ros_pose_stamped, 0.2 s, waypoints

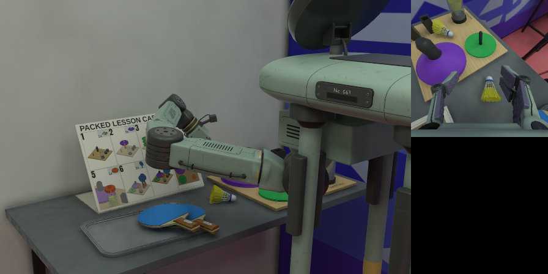R 691 -123 145, -39 -57 -72, -82 57 -1, 84. Base. Camera -532 885 643, 77 -59 -26, -61 -80 0
pose: {position: {x: 0.6907, y: -0.1234, z: 0.1447}, orientation: {x: 0.427, y: -0.824, z: 0.176, w: 0.328}}
gripper: {position: 0.0841}
base: {forward: 0.0000, left: 0.0000, turn_left: 0.000}

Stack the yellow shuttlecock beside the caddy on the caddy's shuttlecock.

pose: {position: {x: 0.7070, y: -0.0675, z: 0.1277}, orientation: {x: 0.428, y: -0.843, z: 0.151, w: 0.288}}
base: {forward: -0.0001, left: -0.0001, turn_left: 0.000}
